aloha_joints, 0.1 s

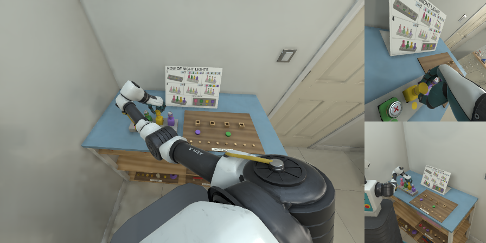R joints 54 -14 42 -45 -103 96, 603 -198 150, 0 0 -100, -4 -100 0, 26, tips 14 26 124, 24 67 126, 6 66 125, -10 43 56, -22 42 51. Torso joints 440. Base. Head -32 49. Camera 60 -43 680, 56 -34 -76, -52 -85 0
[0.936, -0.243, 0.734, -0.791, -1.789, 1.681, 0.27, 0.014, 0.026, 0.124, 0.024, 0.067, 0.126, 0.006, 0.066, 0.125, -0.010, 0.043, 0.056, -0.022, 0.042, 0.051, 0.440, 0.000, 0.000, 0.000, -0.551, 0.854]

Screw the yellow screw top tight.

[1.091, -0.228, 0.449, -0.686, -1.842, 1.992, 0.12, 0.015, 0.029, 0.124, 0.024, 0.065, 0.126, 0.006, 0.065, 0.125, -0.010, 0.042, 0.056, -0.021, 0.041, 0.051, 0.440, 0.000, 0.000, 0.000, -0.550, 0.854]
